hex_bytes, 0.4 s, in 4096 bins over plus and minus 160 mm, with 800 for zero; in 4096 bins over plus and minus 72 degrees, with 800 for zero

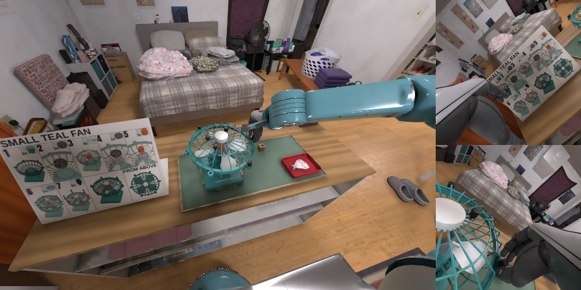R 131 356 392, 0 100 9, -3 -9 100, 19, tips 14 30 124, 24 64 126, 6 65 125. L -467 232 25, 0 100 0, 25 0 -97, 96, tips 15 12 123, 21 -106 124, 4 -106 125. Base. Head -14 46. Camera 549, 0 72 70, 100 0 0

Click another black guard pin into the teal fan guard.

80081172C800800800CBA8008008008008008008007E97FF800800800800800800000800800800800800800800800800800800800800800
